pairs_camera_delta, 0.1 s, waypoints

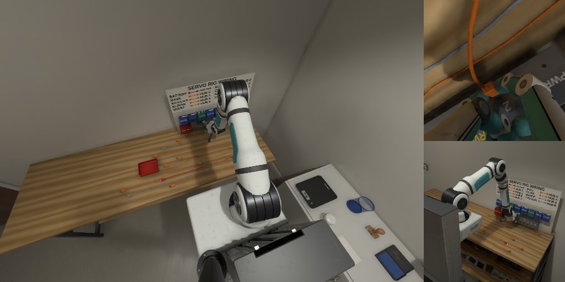R -15 -106 1155, -24 -9 97, -26 -95 -15, 39, tips 0 28 100, 13 -4 146, 16 22 108, -16 22 108, -14 -5 146. Camera 950, 0 -56 -83

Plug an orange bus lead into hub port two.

position x=-2 y=-6 z=+3 rotation rx=-0.2 ry=+0.2 rz=+0.0 grip=-1 thumb thumb_x=+0 thumb_y=+0 thumb_z=+0 index index_x=-5 index_y=+0 index_z=-2 middle middle_x=+0 middle_y=+0 middle_z=+0 ring ring_x=+0 ring_y=+0 ring_z=+0 little little_x=+5 little_y=+1 little_z=-2
